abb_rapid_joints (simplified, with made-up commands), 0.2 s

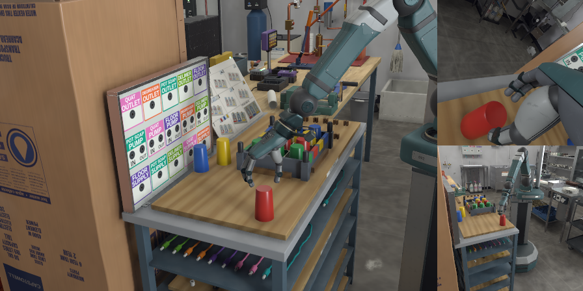R joints 36 25 117 1 0, 508 -302 135, 0 0 -100, 82 -58 0, 56, tips 15 11 125, 24 83 125, 7 83 125. Torso joints 704. Base. Camera 1341 450 689, -62 -69 -37, -73 68 -5
MoveAbsJ [35.5,25.2,116.6,1.2,-0.3], v10, fine, tool0;
g_MoveTo 56.4;
Set_thumb [14.9,11.2,124.5];
Set_index [23.5,82.5,125.4];
Set_middle [6.6,82.7,125.4];
Set_torso [703.9];
Set_base [0.0,0.0,0.0];

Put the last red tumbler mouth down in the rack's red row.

MoveAbsJ [35.2,25.4,116.6,0.8,0.2], v20, fine, tool0;
g_MoveTo 56.7;
Set_index [23.3,82.6,125.4];
Set_middle [6.5,82.4,125.4];
Set_base [0.1,0.0,0.0];
